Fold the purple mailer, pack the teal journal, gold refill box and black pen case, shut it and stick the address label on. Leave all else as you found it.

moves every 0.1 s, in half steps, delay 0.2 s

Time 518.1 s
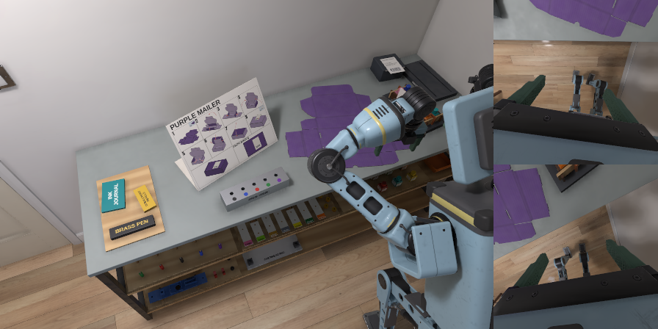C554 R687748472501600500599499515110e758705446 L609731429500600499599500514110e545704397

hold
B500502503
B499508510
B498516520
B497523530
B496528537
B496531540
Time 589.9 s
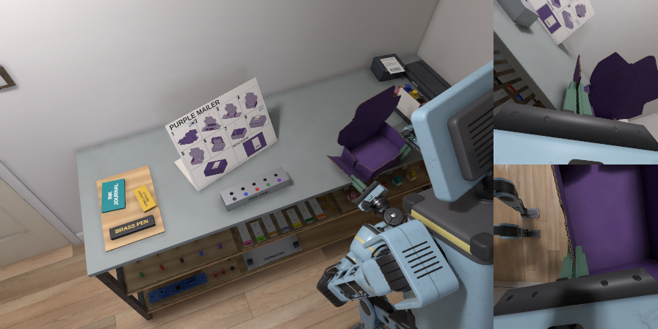C554 R643792466470594486443495582003e731746446 L586778437448508585564437544002e560795340

L540478527467500550500e533488561
L540482529466500552500e533486559
L540488529466500552500e532484555
L538494528465500550500e528484550
L527502521469500547500e518486538
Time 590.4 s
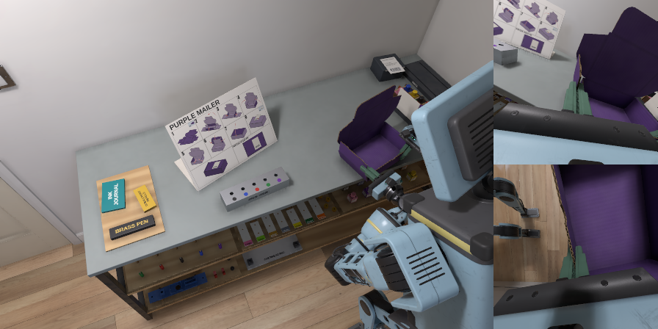C554 R643792466470594486443495582003e731746446 L596771443444509582582490557002e569792356

L491520497474500539500e484496503
L459538475480500529500e452504473
L459556475477500534500e451504469
L478560488470500545500e470500484
L496552499467500550500e488496502
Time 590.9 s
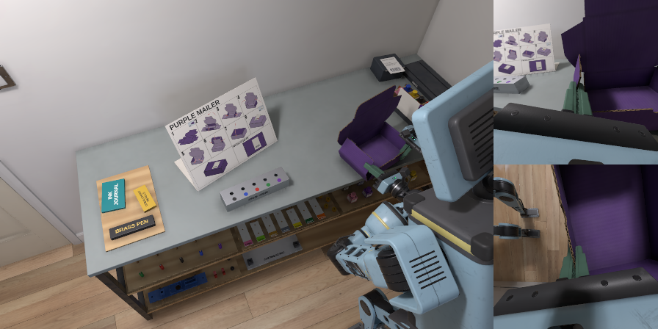C554 R643792466470595486443494582003e730746446 L598773444441508580577537553002e568790361

L504540507465500549500e506502500
L509536508465500549500e519508494
L509534508467500548500
L506528506474500537500
L503520503484500522500
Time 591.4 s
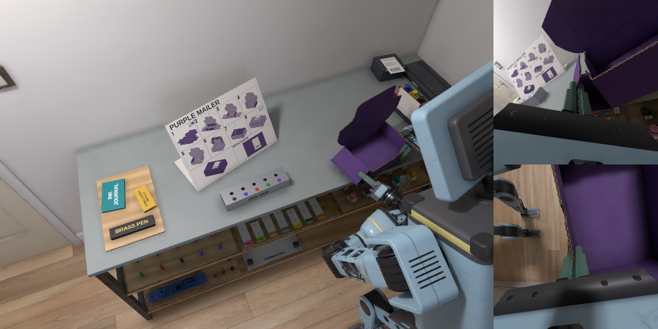C554 R643792466471595486443495582003e730746446 L596784443438505578550580535002e566790359

L501496502505500490500
L498474499524500463500
L498466499533500450500e499504490
L495464497537500449500e500502492
L498464499537500449500e503504489
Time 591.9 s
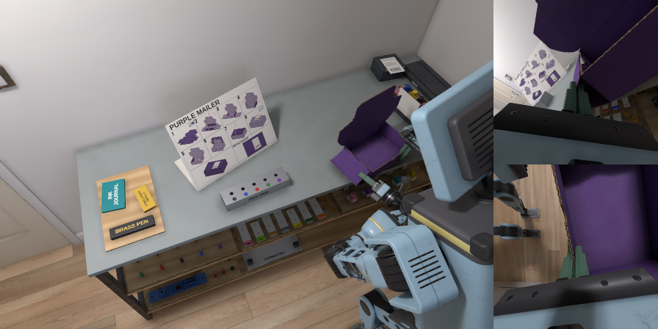C554 R643792466470594486443495582003e731746446 L596785444437505578545584531002e567791359

L498468499533500452529e505506488
L498482501520500471500
hold
hold
L500500500
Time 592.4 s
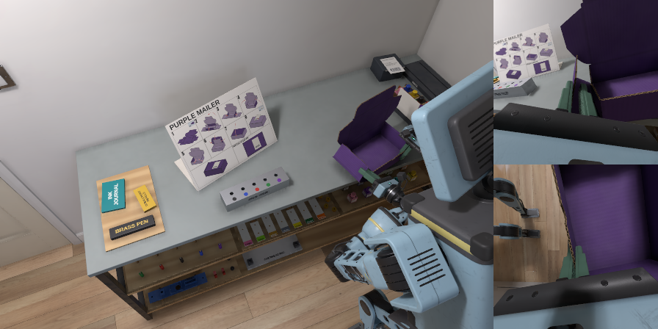C554 R643792466470594486443495582003e731746446 L596777443440508580573546550020e568792357

hold
L501500496
L504502465
L508504439
L506506452
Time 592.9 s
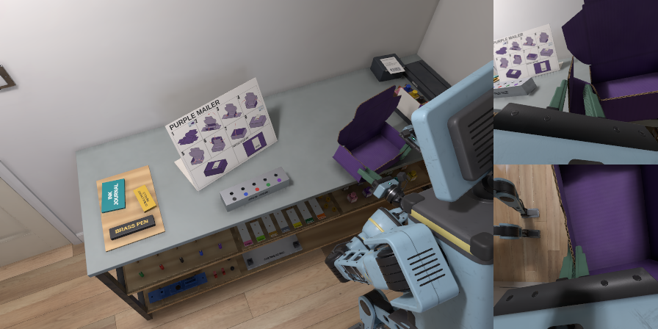C554 R643792467470594486443495582003e731746446 L596776442440508579573546551031e568792357

hold
L500500500500500500500
L501500502
L498502499501500496500
L483508486501502477500e481502481
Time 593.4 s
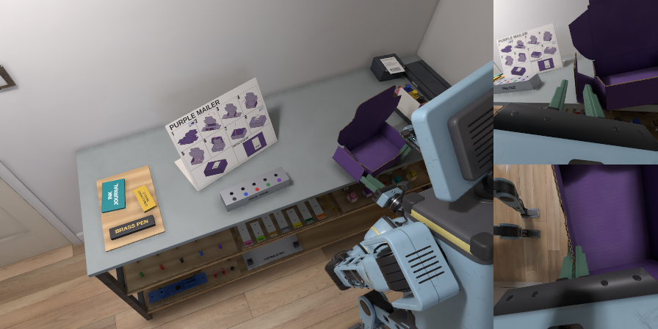C554 R643792467470594486443495582003e731746446 L597777434440508580573546550031e567794351

L465512473502506458500e464504459
L453516470502506447500e456502445
L452516479501506443503e456498445
L454516500501506443500e455492455
L457516517503506443508e456488467
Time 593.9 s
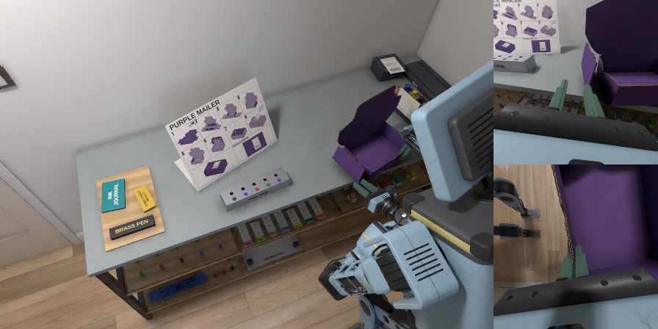C554 R643792467470594486443495582003e731746446 L589779429448525582586519548032e561794343

L465514536503506443500e466488483
L475512547501508443508e474490496
L480510552501508443500e478490503
L483508553503506443508e478490505
L483508553503506443500
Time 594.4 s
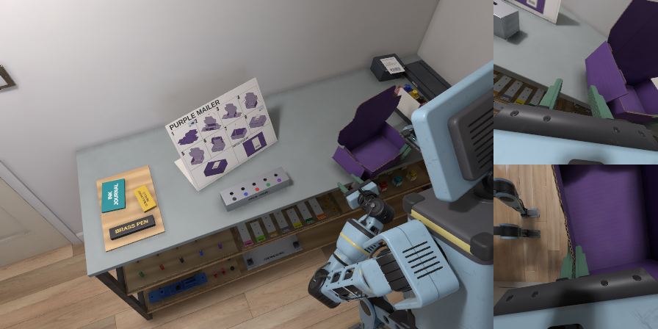C554 R643792467470594486443495582003e731746446 L580783436473545585586471543050e551792336

L483508553501508443508
L483506553501508443500
L487504552502506447500
L508502546502504466500
L532500536
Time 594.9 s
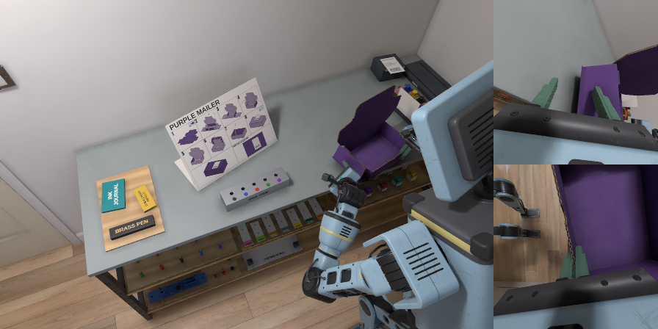C554 R643792467470594486443495582003e731746446 L575785450503549587560430538066e546789338

L545498530
L547496531499500502504e530504543
L553486536497500505500
L558476539496502507505
L557474537492502509500
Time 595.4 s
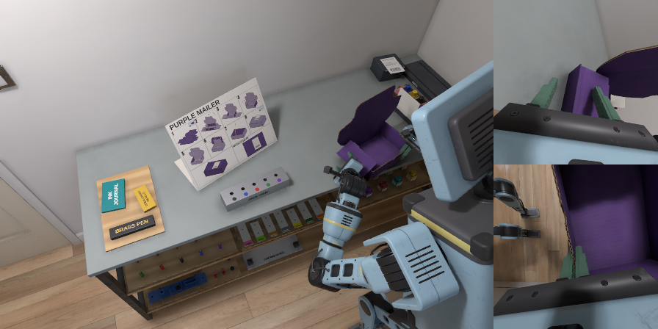C554 R643792467470594486443495582003e731746446 L584784460509548587554424537070e552790347

L548480533491500511500
L532496524487500519500
L518510511482500529495
L511516507478500532500e508476548
L511518507478500530494e508474548
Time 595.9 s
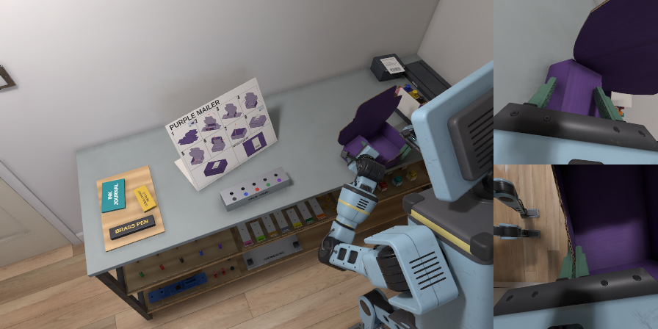C554 R643792467470594486444495582003e731746446 L596780468502557582563436543072e562787364

L507518504478500530500
L506516500476502532495
L504516501476502532500
L502518499476500532486
L497524497473500535500
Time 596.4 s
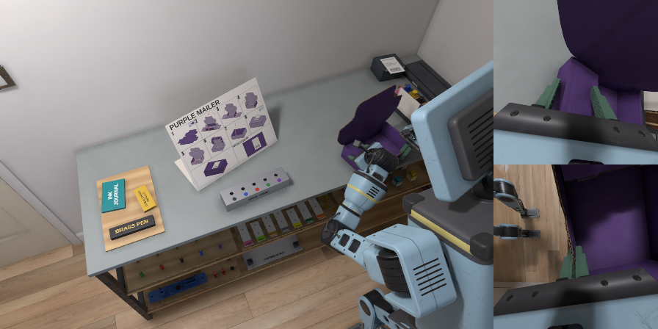C554 R643792467470594486444495583003e731746446 L597783469481570569579468553058e565780376

L499530496473502534497
L496536495471502513500
L496536495468500491500e509488514
L494532495469500480500
L495526497471500482500
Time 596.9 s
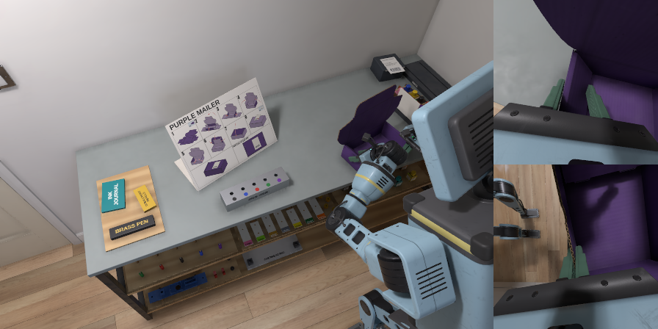C554 R643792467470594486444495583003e731746446 L596789468465579551583500556043e569774384

L497518497482500489500
L498506499494500495469
L487502491
L478498488500500500464
L483498491
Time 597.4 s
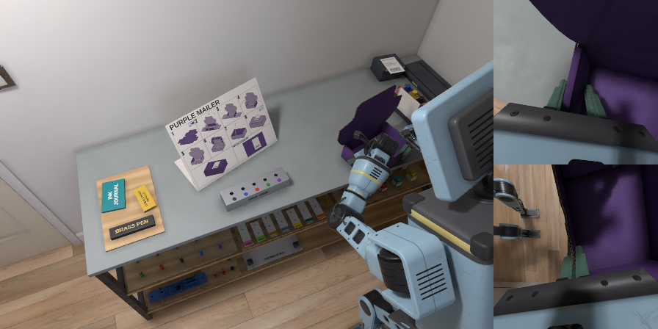C554 R643792467470594486444495583003e731746446 L595794466474589537583501556030e571772386

hold
hold
hold
L499504502501500502497
L498508501506500505500
L498516501513498509500
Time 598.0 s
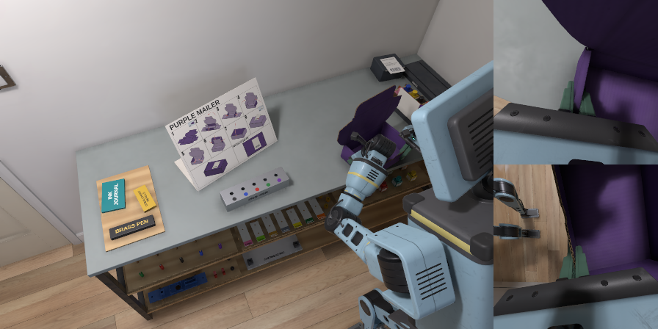C554 R643792467470594486444495583003e731746446 L592793465475589537583500556009e568773385

L496524501516498512509
L498526499516500512500
L498518499511500507500
L499520498
L499524498
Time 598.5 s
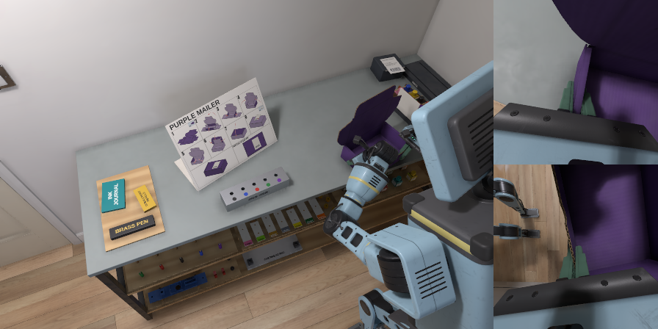C554 R643792467470594486443494582003e731746446 L592794465469584545583500556010e567776382

L499526498503500503500
L499528498
hold
L498528499
hold
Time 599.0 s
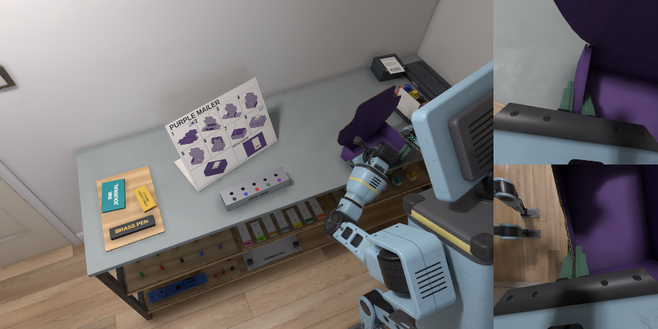C554 R643792467470594486443495582003e730746446 L592795465469584545583500556010e567776382

hold
R500506500 L498514501504500505490
R500504500 L499502502504500505512
R500502500 L499500502
L499500502
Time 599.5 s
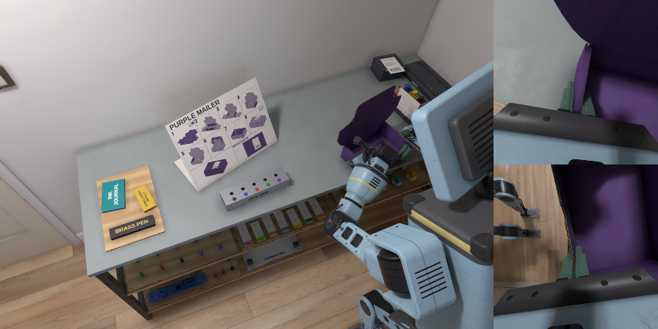C554 R643792467471594486443495582003e730746446 L592795465469584545583500556010e567776382

hold
hold
L501504502e475484508
L502504501502500501500e453466519
Le448456522
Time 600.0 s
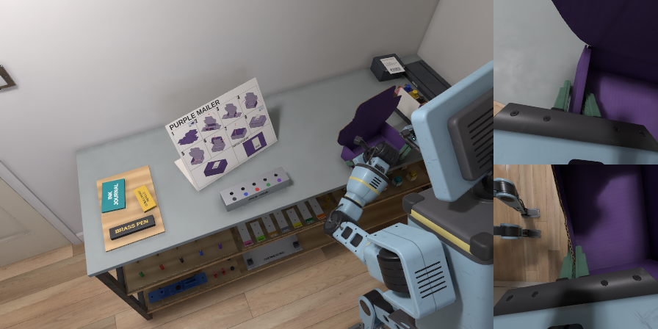C554 R643792467471595485444495582003e730746446 L592794465468583546583501556022e567776382

Le453452523
Le457448524
Le459444523
Le465440523
Le470438524
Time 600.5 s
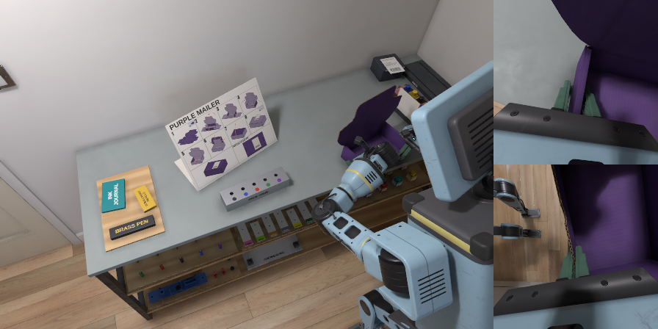C554 R643792466471595485444496583003e730746446 L592794465468582547583501556022e555764388

Le474436525
L500506500e480436523
Le486434521
Le493430523
Le496430522
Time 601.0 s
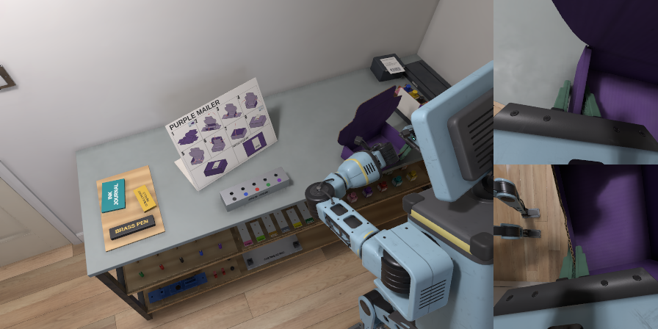C554 R643792466471595485444496583003e730746446 L592794465468582547583501556022e548747394

Le502430520
L509484487e503436516
L523450466e499448509
L533422452e497454505
L533414450e499454504
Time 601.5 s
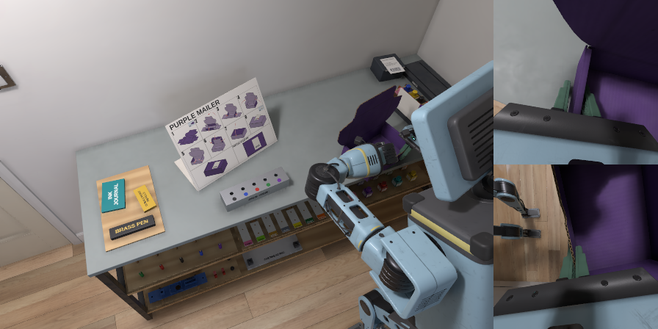C554 R643792466471595485444496582003e730746446 L593793464468582547583501556022e546729400

R481502514 L523426459
R452502536 L509446474
R430502553 L496470489
R425502556 L495490497
R429502555502498501500 L500498500
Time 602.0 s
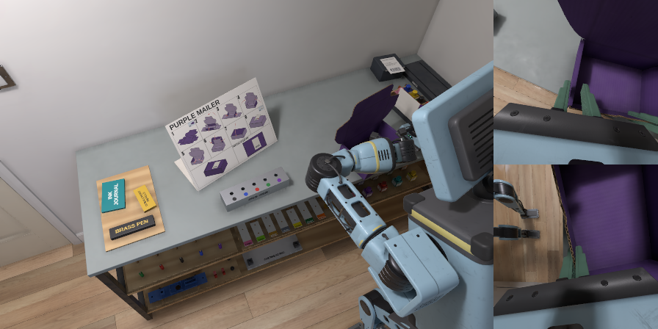C554 R638792470471595485443496582003e725746448 L599774453468582547583500556022e545719400

R430500553502498501525
R447500539
R474500518
hold
L502500499500500500510
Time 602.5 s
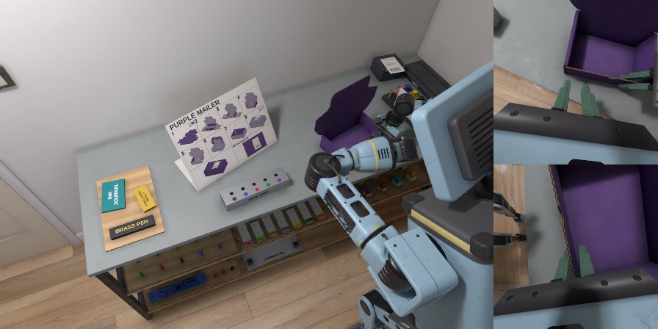C554 R620792483472595485442496582021e702744452 L599772453468582547583501556022e545718400

R507480502 L490504495489516505500
R515450508 L476510489473540515513
R523428514 L468510483465556517500
R525424513 L468510476463562516510e463476476
R519430509 L469508474462564514500e463474474
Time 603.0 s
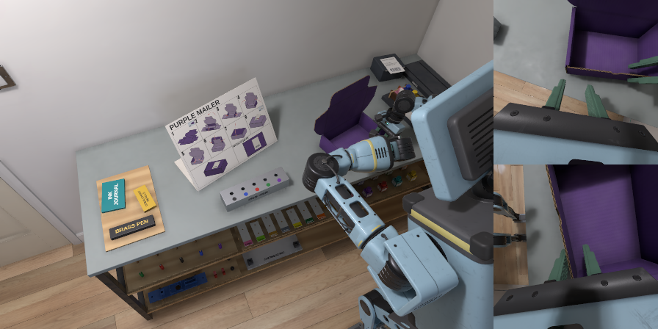C554 R621787485471595486443495582028e703742453 L596773452470585544589509544040e542717398

R509436503500500500512 L469504474464566511510e462480472
R511456496496518495500 L470504470467568508500e464486471
R521480487493546483516e518482503 L471500467470568505510
R532494482491566478500 L475496466471568503500
R536498481492572480513 L474490464473570500500
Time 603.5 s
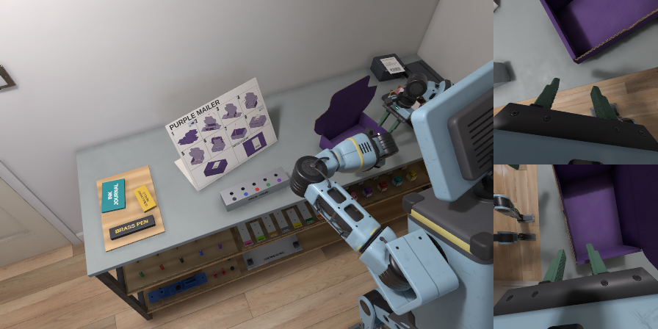C554 R626770487471595487447496585040e706735455 L588775445482594529595525480060e532711391

R536502481492572481500 L477488461475572495500
R536500481495572483512 L477484461479572492500
R535500479497574484500 L481482458482572489500
R537500478498574486500 L483478457485572486500
R537500478500574487500 L488482468490552486500e478496469
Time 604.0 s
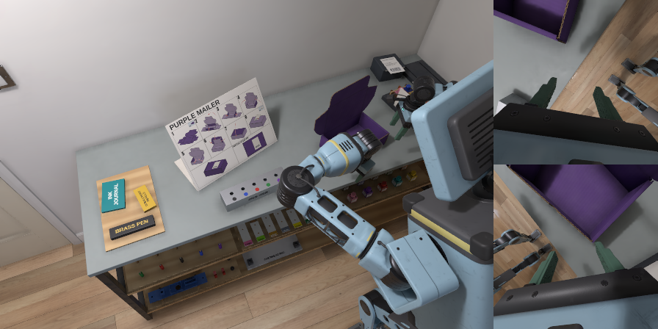C554 R635769482484599495509506599077e713733455 L581772435498599513561511422070e522710381

R537500478501574491500 L495492485494524494500e492492488
R537500476502576493500e528498496 Le500498500
R537502476505576494503e530484497
R526498484505556496500e527476498
R512500492e512488498
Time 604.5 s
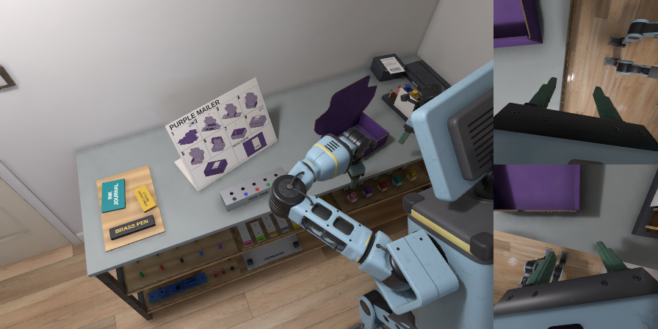C554 R645769475494600505572501570077e720734453 L579769428510599503528500404070e517710374

hold
R498500501498500501500
hold
hold
hold
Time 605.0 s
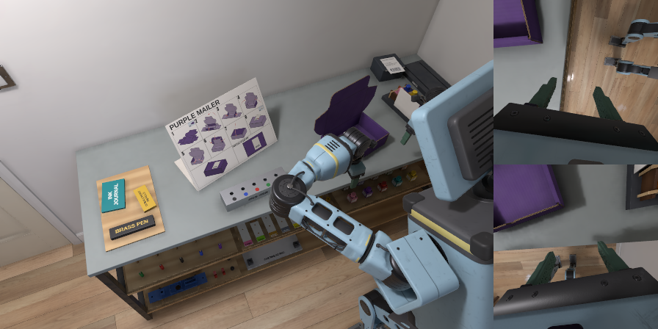C554 R648769473497600508587499550080e724731453 L579769428510599503528500404070e517710374

hold
R502500499
L500498500
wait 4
B500501500
B501503500
B501505500
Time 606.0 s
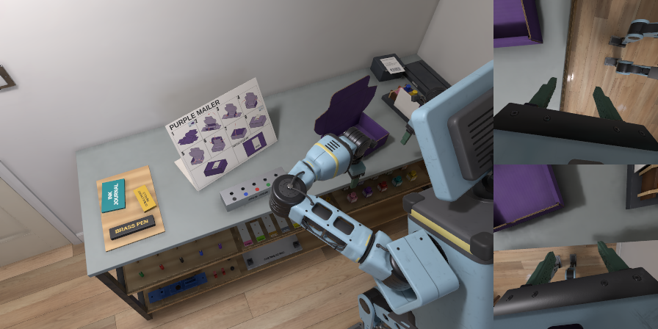C554 R649769473497600508587499550080e724731453 L579769428510599503528500404070e517709374

B502507500
B502508501
B502510501
B502511500
L499500498 B503513500
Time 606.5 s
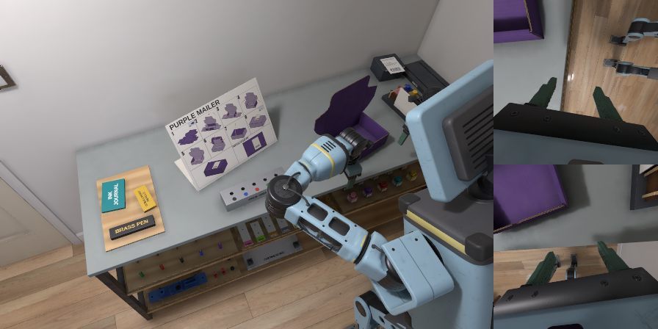C554 R645769473497600508587499550080e721731452 L575769427510599503529500404070e514709374

B503514501
B503515501
B504517501
B504519501
B504520501
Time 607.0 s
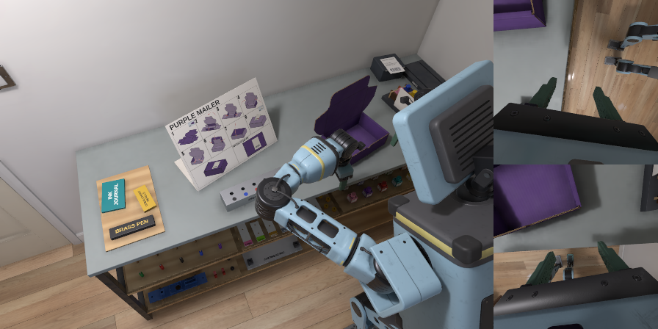C554 R637769471497600508587499550080e713731451 L568769426510599503529500404070e506709372

B504521501
B505523501
B506524501
B506525501
B506526501
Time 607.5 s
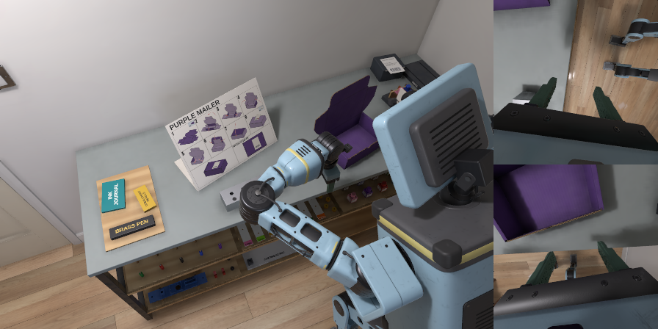C554 R625769469497600508586499550080e702731449 L556768423510599503529500404070e495709370

B506528501
B506529501
B506530502
B506531502
B507532501
